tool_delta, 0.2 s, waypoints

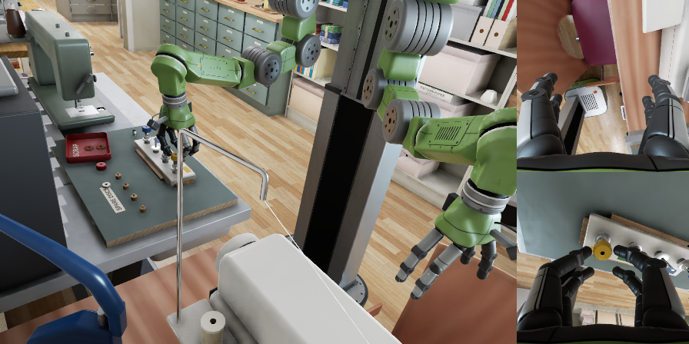R -157 523 928, 7 99 12, -84 0 55, 30, tips 18 -23 147, 18 23 147, -18 23 147, -18 -22 146. L 366 444 458, 0 100 0, -93 0 -38, 126, tips 18 74 147, 18 -74 147, -18 -74 147, -18 74 147. Base. Camera 625, 6 52 85, 99 -12 0

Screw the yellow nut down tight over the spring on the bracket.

R500501500500500500499t500500499i500500500m500500500r500500500 L500500500 B500500500
